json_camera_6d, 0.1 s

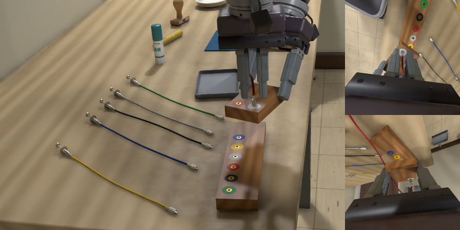R 155 -45 935, -28 96 -9, 82 19 -55, 59. L 125 -42 861, 10 89 44, -98 3 18, 16. Camera 489, -10 -89 -44
{"right": {"position": [0.155, -0.045, 0.935], "rotation": [0.505, 0.224, 0.833, 0.816, 0.189, -0.546], "gripper": 0.059}, "left": {"position": [0.125, -0.042, 0.861], "rotation": [-0.148, 0.454, -0.879, -0.984, 0.025, 0.179], "gripper": 0.016}}

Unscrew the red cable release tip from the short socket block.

{"right": {"position": [0.155, -0.045, 0.935], "rotation": [0.505, 0.226, 0.833, 0.816, 0.189, -0.546], "gripper": 0.046}, "left": {"position": [0.127, -0.030, 0.867], "rotation": [-0.148, 0.457, -0.877, -0.984, 0.021, 0.177], "gripper": 0.016}}
